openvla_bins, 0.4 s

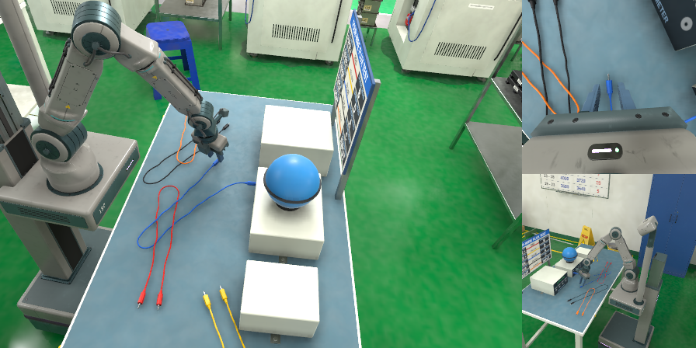R -156 -62 1271, 9 49 87, 86 41 -32, 32. Base. Camera 904, 7 -70 -71

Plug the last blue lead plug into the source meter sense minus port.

126 139 139 128 128 128 75 128 128 128
